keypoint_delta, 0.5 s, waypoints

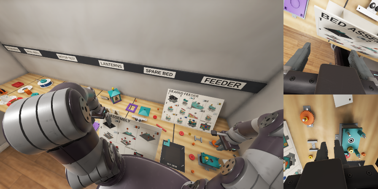R 492 658 210, 0 100 0, -15 0 -99, 19. L -245 512 302, 0 100 1, 100 1 -9, 94. Base. Camera 1584, 0 69 73, 100 0 0

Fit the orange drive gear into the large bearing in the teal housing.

R571538556504501499493501502 L501500501499500499499500499 B500500500
